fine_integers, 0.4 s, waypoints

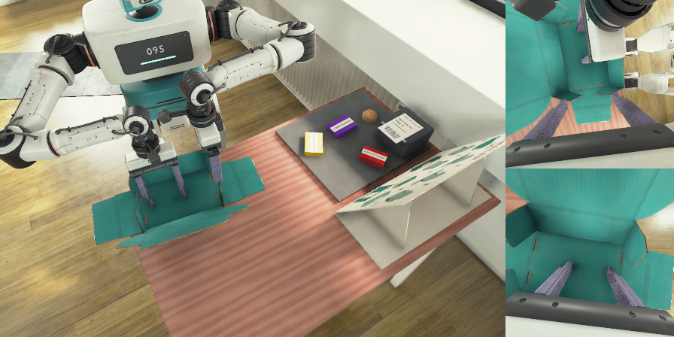R 434 -88 757, 27 1 -96, 3 -100 0, 85. L 431 61 858, 0 0 -100, -100 -3 0, 110. Base. Camera 1029 -5 1608, -57 18 -80, 33 94 -3
43433,-8826,75748,-31063,-520,-4339,8503,43123,6068,85803,-22512,21871,16,11026,0,0,0

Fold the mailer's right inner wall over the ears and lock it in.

43343,-8893,74853,-31098,-549,-4186,8527,43349,6074,85337,-22417,21969,16,11026,-15,0,0
